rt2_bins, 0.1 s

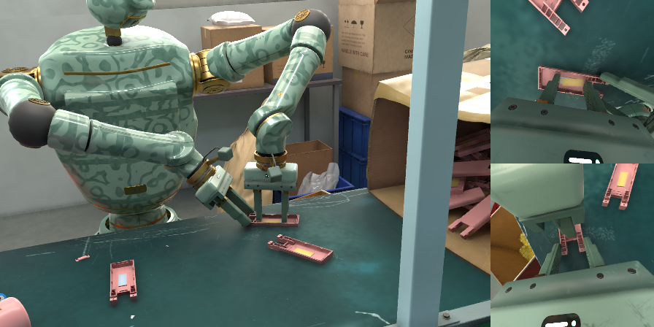R 475 225 17, 29 63 -72, 91 -42 0, 43. L 502 275 16, -1 -2 -100, -46 -89 2, 45. Camera 1409 -28 481, -91 25 -33, 28 96 -5

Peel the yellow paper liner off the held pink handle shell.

0 128 128 128 128 128 128 178 128 128 127 128 128 128 151
